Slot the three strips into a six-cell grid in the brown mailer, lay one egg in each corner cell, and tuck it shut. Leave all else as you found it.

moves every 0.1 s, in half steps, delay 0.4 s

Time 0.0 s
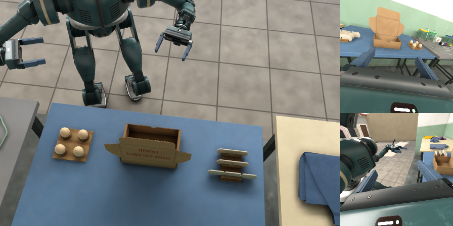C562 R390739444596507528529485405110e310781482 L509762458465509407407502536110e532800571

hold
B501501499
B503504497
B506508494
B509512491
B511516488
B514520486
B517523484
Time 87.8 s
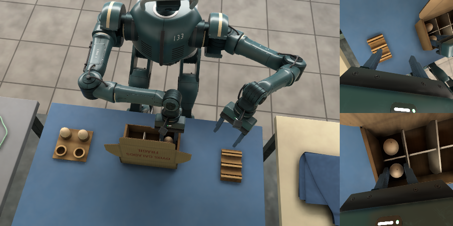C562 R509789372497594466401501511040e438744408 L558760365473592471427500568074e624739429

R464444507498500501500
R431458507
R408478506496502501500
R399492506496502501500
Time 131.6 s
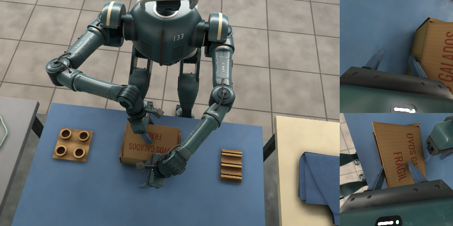C562 R493772374532593481488484402065e410737418 L484791339451587508516500599069e556744396

R500508500492500500500
hold
hold
hold
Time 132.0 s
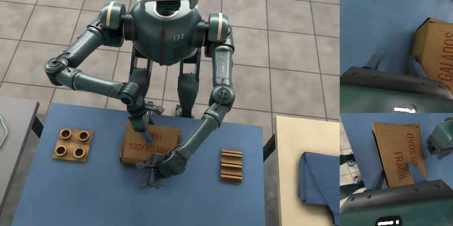C562 R493774374532591474488477403065e409738419 L484791339451587508516500599069e556744396

R498500501504500501504
R499500503510500499509
R499502503514502498500
R501502504514502498506
R501502504514500498500
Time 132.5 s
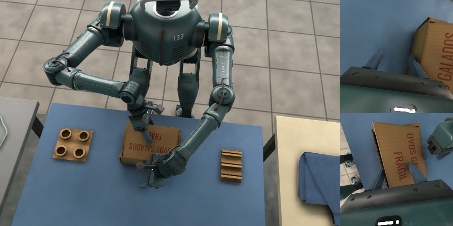C562 R493775374531591472488475404065e408738419 L484791339451587508516500599069e556744396

R500504506514500498500
R500508508515500500500
R500512508515500500500
R500518506512500498500
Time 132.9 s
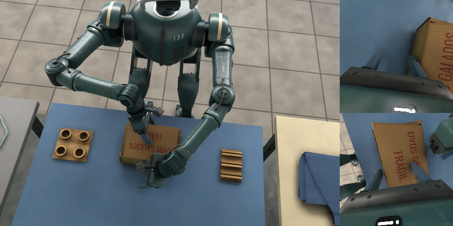C562 R493775375532593480487484402080e409739418 L484791340451587508516500599070e556744396

R500522506508500500500
R501526502
R500526500
R500518500502500499500
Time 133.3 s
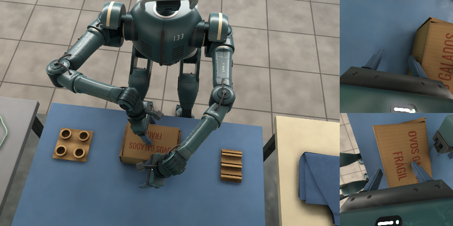C562 R493775376533594489487493401081e410739417 L484791340451587508516500599070e556744396

hold
hold
hold
hold
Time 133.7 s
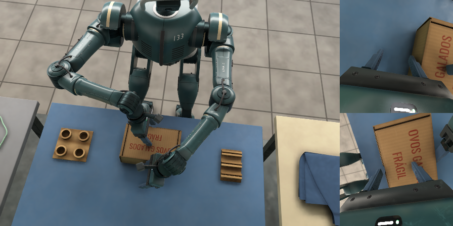C562 R493779377534594492487496401080e410742417 L484791340451587508516500599070e556744396

R500504500 L501498497
R500486500 L510486486
R498462501502500499520 L522472476
R489446504502502499500 L538452482
